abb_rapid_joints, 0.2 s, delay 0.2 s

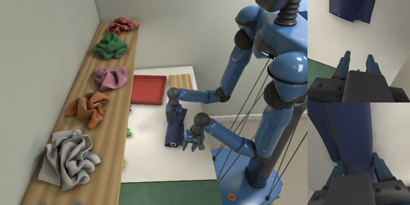R joints -12 6 105 0 -111 -70, 461 -139 785, 1 0 -100, 99 -15 1, 63. L joints -19 -8 131 -5 -109 -74, 397 127 846, 26 0 -97, -97 0 -26, 40. Torso joints 619. Base. Camera 497 844 1855, 6 -73 -68, -100 -1 -8
T_ROB_R: MoveAbsJ [-11.6,6.5,105.0,-0.4,-110.9,-69.9], vmax, fine, tool0;
T_ROB_R: g_MoveTo 63.4;
T_ROB_L: MoveAbsJ [-18.8,-7.7,131.1,-4.9,-109.0,-73.7], vmax, fine, tool0;
T_ROB_L: g_MoveTo 40.2;
Set_torso [618.6];
Set_base [0.0,0.0,0.0];

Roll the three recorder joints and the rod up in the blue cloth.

T_ROB_R: MoveAbsJ [-12.2,5.3,108.3,-1.4,-110.5,-69.7], vmax, fine, tool0;
T_ROB_R: g_MoveTo 56.0;
Set_base [0.0,0.1,0.0];
